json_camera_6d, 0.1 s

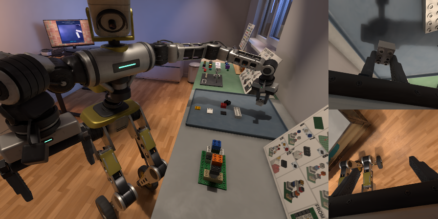R -214 135 345, -1 86 51, -70 36 -61, 110. L 543 -50 922, 22 72 66, -66 -39 64, 31. Base. Camera 520, 1 -86 -51
{"right": {"position": [-0.214, 0.135, 0.345], "rotation": [0.710, 0.367, -0.601, -0.704, 0.361, -0.612], "gripper": 0.110}, "left": {"position": [0.543, -0.050, 0.922], "rotation": [-0.715, 0.578, -0.392, -0.663, -0.386, 0.641], "gripper": 0.031}, "base": [0.000, 0.000, 0.000]}

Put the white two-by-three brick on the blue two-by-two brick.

{"right": {"position": [-0.214, 0.135, 0.345], "rotation": [0.710, 0.367, -0.601, -0.704, 0.361, -0.612], "gripper": 0.110}, "left": {"position": [0.506, -0.036, 0.886], "rotation": [-0.678, 0.593, -0.434, -0.708, -0.368, 0.603], "gripper": 0.020}, "base": [0.000, 0.000, 0.000]}
